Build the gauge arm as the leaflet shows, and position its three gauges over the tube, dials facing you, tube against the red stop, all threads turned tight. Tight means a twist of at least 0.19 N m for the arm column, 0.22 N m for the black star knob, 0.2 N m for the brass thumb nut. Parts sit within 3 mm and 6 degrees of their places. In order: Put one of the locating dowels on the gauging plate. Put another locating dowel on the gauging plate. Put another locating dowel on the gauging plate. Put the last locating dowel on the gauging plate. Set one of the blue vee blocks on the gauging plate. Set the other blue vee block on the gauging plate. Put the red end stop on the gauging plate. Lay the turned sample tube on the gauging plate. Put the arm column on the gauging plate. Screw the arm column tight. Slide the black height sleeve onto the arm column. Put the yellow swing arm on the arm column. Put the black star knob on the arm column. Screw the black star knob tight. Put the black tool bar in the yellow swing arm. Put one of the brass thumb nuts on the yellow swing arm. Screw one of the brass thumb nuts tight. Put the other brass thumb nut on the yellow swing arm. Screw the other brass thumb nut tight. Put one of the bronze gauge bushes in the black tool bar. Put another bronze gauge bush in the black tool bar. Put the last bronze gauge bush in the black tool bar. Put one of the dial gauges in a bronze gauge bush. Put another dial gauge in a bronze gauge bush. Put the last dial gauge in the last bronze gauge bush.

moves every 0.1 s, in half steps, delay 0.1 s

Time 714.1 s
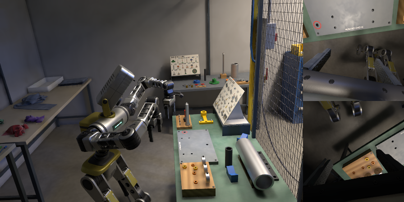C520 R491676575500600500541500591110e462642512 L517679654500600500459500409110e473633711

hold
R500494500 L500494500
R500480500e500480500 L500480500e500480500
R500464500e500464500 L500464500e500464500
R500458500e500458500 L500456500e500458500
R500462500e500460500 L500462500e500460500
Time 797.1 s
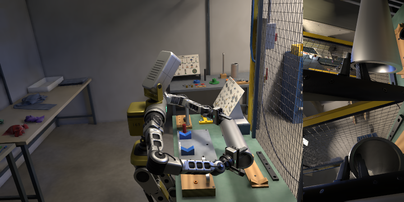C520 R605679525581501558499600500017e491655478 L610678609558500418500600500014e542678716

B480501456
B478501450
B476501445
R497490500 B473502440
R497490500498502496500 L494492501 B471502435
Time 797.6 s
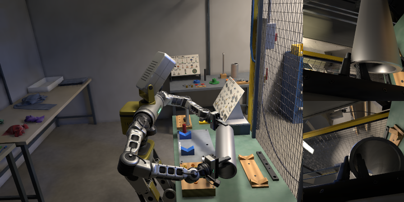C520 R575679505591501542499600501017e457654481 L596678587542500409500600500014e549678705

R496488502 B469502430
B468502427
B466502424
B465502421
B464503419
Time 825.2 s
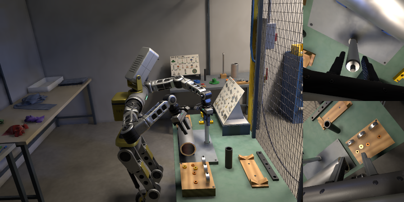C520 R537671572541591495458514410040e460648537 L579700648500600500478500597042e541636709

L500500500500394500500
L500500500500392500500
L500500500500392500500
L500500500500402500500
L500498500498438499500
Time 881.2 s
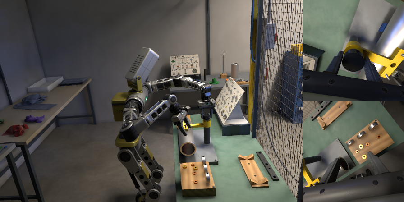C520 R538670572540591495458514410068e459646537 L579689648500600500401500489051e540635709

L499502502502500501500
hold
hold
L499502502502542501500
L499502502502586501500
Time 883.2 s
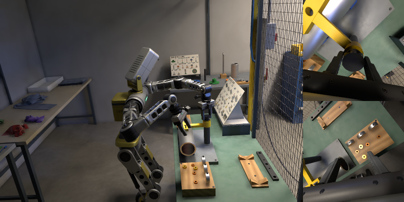C520 R538670572540591495458514410068e459646537 L579690648500600499592501538051e541639710

L502502501501604498500
L502502501500604497500
L500502500500604497500
L500502500500604497500
L500502500500604497500
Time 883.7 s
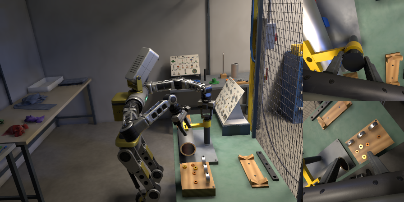C520 R538670572540591495458514410068e459646537 L579690648499600500583501444051e541640709

L500502500500604497500
L500502500498604499500
L500502500498604499500
L500502500498604499500
L500502500500604500500
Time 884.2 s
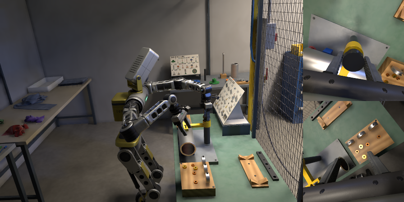C520 R538670572540591495458514410068e459646537 L579690648500600500510500400051e541640709

L500502500499598502500
L499498502499562502500
L499496502
L499494502
hold
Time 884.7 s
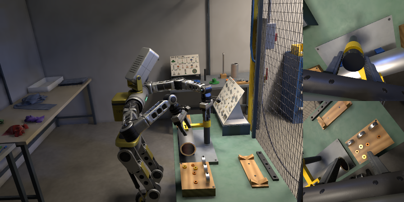C520 R538670572540591495458514410068e459646537 L579690648500600500438500421051e541641709

hold
L499496502499486502514
L499496502499466502500
L500498500500434500500
L501502498500406500500
L500502497498394499500
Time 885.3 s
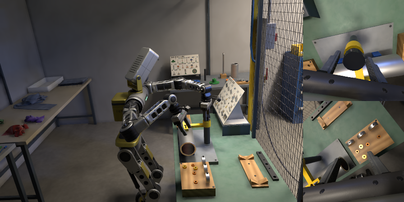C520 R538670572540591495458514410068e459646537 L579689648500600500461500408065e541640709

L500500500498392499500
L499500502500390500500
L500502500499390502500
L500502500500392500500
L500500500500392500500
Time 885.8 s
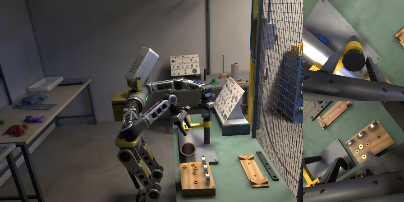C520 R538670572540591495458514410068e459646537 L579690648500600500558500418065e541640709

L500498500498392499500
L500500500498392499500e499490504
L500500500500392500500
L500500500500390500500
L500500500500390500500
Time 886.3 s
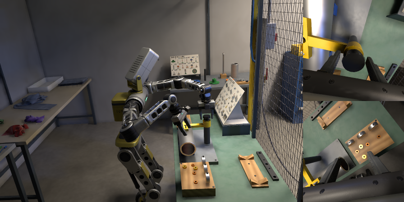C520 R538670572540591495458514410068e459646537 L579690648500600500600500507065e541639709

L500500500500392500500
L500500500500392500500
L500500500498392499500
L500500500498392499500
L500500500500392500500
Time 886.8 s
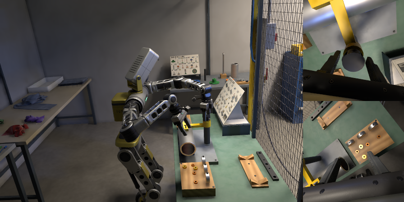C520 R538670572540591495458514410068e459646537 L579690648500600500546500589065e541638709

L500500500500390500500
L500500500500390500500
L500500500500392500500
L500500500500392500500
L500500500500392500500
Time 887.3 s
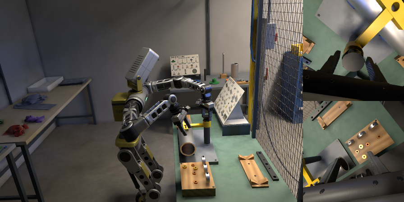C520 R538670572540591495458514410068e459646537 L579690648500600500456500590065e541637709

L500500500500392500500
L500500500500392500500
L500500500498398499500
L500500500498436499500
hold
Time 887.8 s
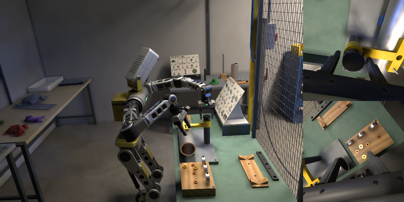C520 R538670572540591495458514410068e459646537 L579690648500600500400500502065e540635709

hold
hold
L500500500502514501473
L500500500502534501500
L498500499500566500500
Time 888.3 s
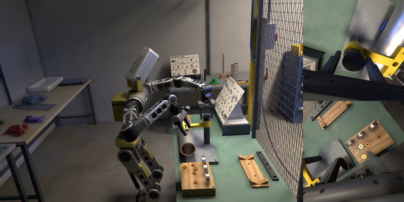C520 R538670572540591495458514410068e459646537 L579690648500600500400500496051e540635709

L500500500500594500500
L498500499500606500500
L498500499502608501500
L498500499502610501500
L497500500502610501500
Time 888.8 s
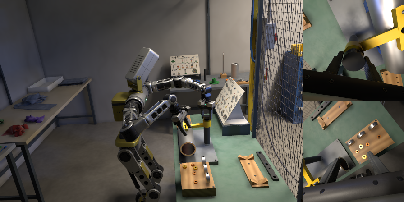C520 R538670572540591495458514410068e459646537 L579690648500600500423500564051e541637709

L497500500502608501500
L497500500502608501500
L499500502502610501500
L499500502503610500500
L499500502503610500500
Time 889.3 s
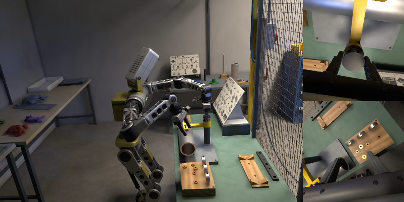C520 R538670572540591495458514410068e459646537 L579690648500600500525500597051e541638709

L499500502503610500500
L499500502501608498500
L499500502501608498500
L499500502501610498500
L500500503501610498500
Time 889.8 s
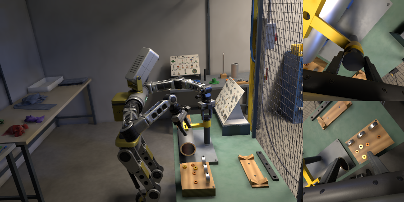C520 R538670572540591495458514410068e459646537 L579690648500600499592500539051e541639709

L500500503501608498500
L500500503501608498500
L500500503501608498500
L500500503500610497500
L502500501500610497500
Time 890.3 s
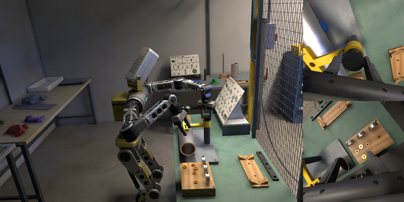C520 R538670572540591495458514410068e459646537 L579690648499600500574500433051e541640709

L502500501500608497500
L502500501498608499500
L502500501498610499500
L502500501498610499500
L500500500500600500500
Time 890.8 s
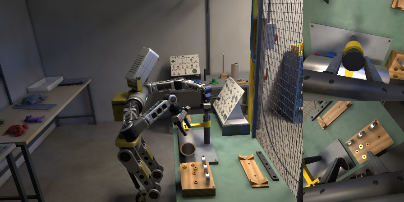C520 R538670572540591495458514410068e459646537 L579690648500600500480500402051e541641709

L500500500500562500500
hold
L500500500500504500500
hold
hold
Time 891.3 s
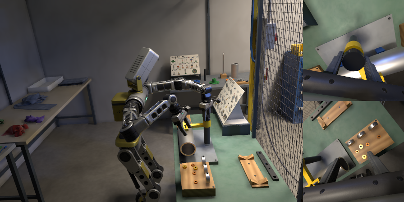C520 R538670572540591495458514410068e459646537 L579690648500600500437500422051e541641709

L500500500500486500515
L500500500498466499514
L500500500498434499500
L500500500500406500500
L501500498499394502500
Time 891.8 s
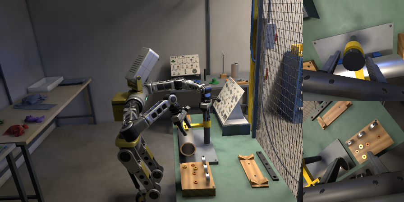C520 R538670572540591495458514410068e459646537 L579690648500600500460500408065e541641710

L501500498500392500500
L500500500500392500500
L499500502500392500500
L500500500498390499500
L500500500498390499500
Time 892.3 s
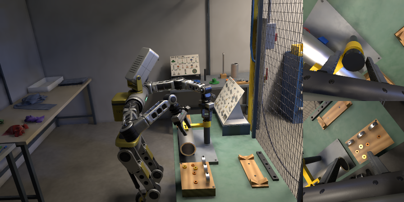C520 R538670572540591495458514410068e459646537 L579690648500600500556500417065e541640709

L500500500500392500500
L502500501500392500500e498490499
L500500500500390500500
L500498500500390500500
L500500500500392500500
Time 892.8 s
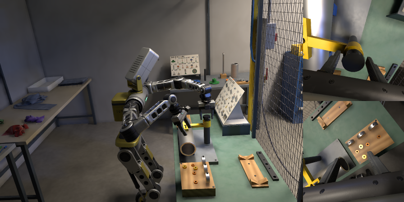C520 R538670572540591495458514410068e459646537 L579690648500600500600500506065e541639709

L500500500498392499500
L500500500498390499500
L500500500500390500500
L500500500500392500500
L500500500500392500500
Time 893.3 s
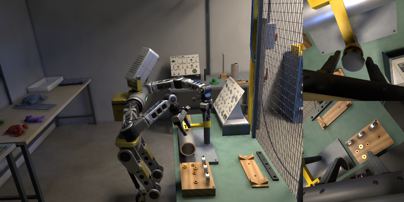C520 R538670572540591495458514410068e459646537 L579690648500600500555500584065e541638709

L499500502500392500500
L500500500500392500500
L500500500500390500500
L500500500500390500500
L500500500500392500500
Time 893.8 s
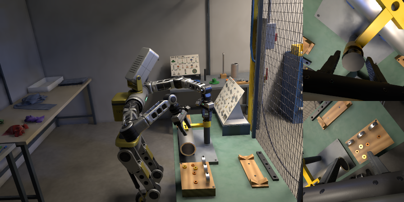C520 R538670572540591495458514410068e459646537 L579690648500600501448499585065e541637709

L500500500500392500500
L498500499500390500500
L498500499498398499500
L500500500500438500500
L502500501500478500500
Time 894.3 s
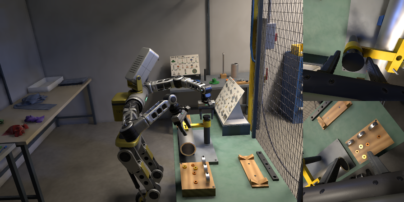C520 R538670572540591495458514410068e459646537 L579690648500600500400500502065e541636709

L500500500
hold
L500500500500502500473
L500500500500514500500
L500500500500534500500
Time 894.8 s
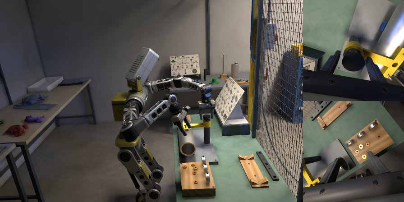C520 R538670572540591495458514410068e459646537 L579690648500600500400500493052e541636709

L500500500500566500500
L500500500500594500500
L500500500502606501500
L500500500502608501500
L499500502500608500500
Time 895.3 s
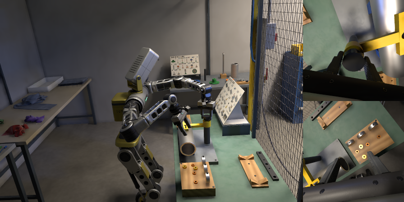C520 R538670572540591495458514410068e459646537 L579690648500600500423500564051e541637709

L499500502500610500500
L499500502503610500500
L499500502503608500500
L499500502501608498500
L499500502501610498500
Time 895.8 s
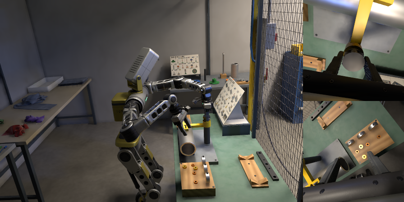C520 R538670572540591495458514410068e459646537 L579690648500600500514500599051e541638709

L499500502503610500500
L499500502503608500500
L499500502501608498500
L499500502501610498500
L499500502501610498500
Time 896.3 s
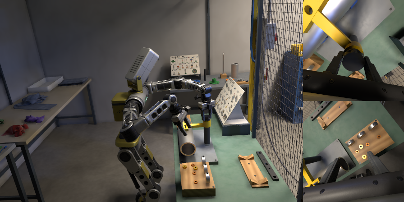C520 R538670572540591495458514410068e459646537 L579690648500600499588500548051e541639710

L499500502501610498500
L499500502501608498500
L500500503501608498500
L500500503501610498500
L502500501501610498500
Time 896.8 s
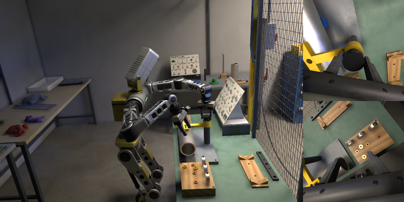C520 R538670572540591495458514410068e459646537 L579690648500600500586500450051e541640709

L502500501501608498500
L502500501498608499500
L500500500498610499500
L500500500498610499500
L500500500500608500500
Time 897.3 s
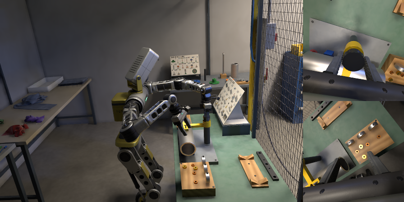C520 R538670572540591495458514410068e459646537 L579690648499600500491500400051e541641709

L500500500500600500500
L500500500498564499500
hold
L500500500500504500500
hold
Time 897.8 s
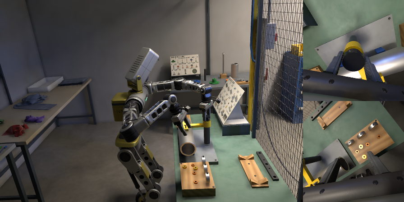C520 R538670572540591495458514410068e459646537 L579690648500600500437500422051e541641709

hold
L500500500500486500514
L500500500500466500500
L500500500500434500500
L500500500498406499500
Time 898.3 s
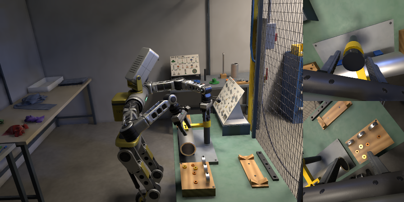C520 R538670572540591495458514410068e459646537 L579690648500600500452500412065e541641709

L500500500498394499500
L500500500500392500500
L500500500499390502500
L500500500500390500500
L500500500500392500500
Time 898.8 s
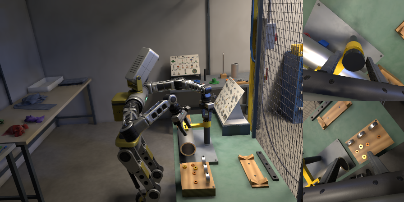C520 R538670572540591495458514410068e459646537 L579690648500600500548500412065e541641710

L500500500500392500500
L500500500498390499500
L500500500498390499500e499490504
L502500501500392500500
L500498500500392500500
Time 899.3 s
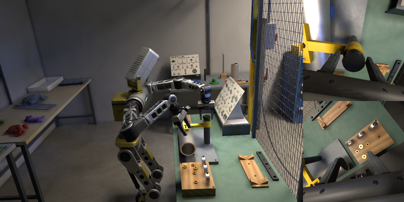C520 R538670572540591495458514410068e459646537 L579691648501600500599499486065e541640710

L500500500500390500500
L500500500500390500500
L500500500500392500500
L498500499498392499500
L500500500498392499500
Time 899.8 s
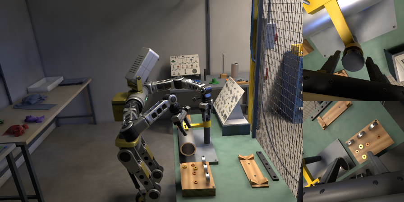C520 R538670572540591495458514410068e460646537 L579690648500600501563499577065e541638709

L502500501500390500500
L500500500500390500500
L498500499500392500500
L500500500500392500500
L500500500500390500500
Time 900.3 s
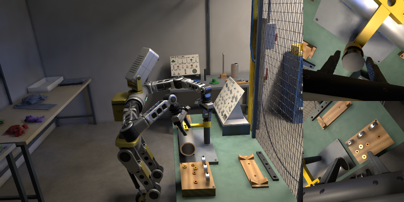C520 R538670572540591495458514410068e460646537 L579690648500600501457500590065e541637709

L500500500500390500500
L500500500500392500500
L500500500500392500500
L500500500498398499500
L500500500498436499500
